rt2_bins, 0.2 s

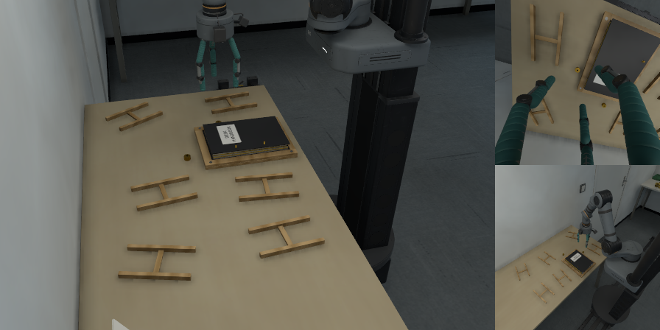R 450 33 146, 0 0 -100, -87 50 0, 94. Base. Camera 686 1379 814, -19 -79 -58, -97 24 0

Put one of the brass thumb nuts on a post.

0 128 128 114 128 128 128 69 128 128 128
